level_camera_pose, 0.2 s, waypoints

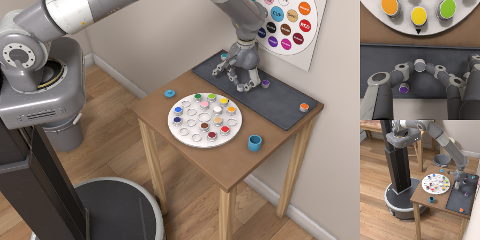R 172 845 980, -1 100 2, -66 -2 75, 23, tips 0 -24 176, 30 109 169, 0 22 178, -30 109 169. Base. Camera 1687, -5 72 69, 100 7 0
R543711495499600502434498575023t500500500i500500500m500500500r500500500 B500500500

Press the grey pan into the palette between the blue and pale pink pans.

R539708493499600502438498578008t500509497i500492505m500488496r500492505
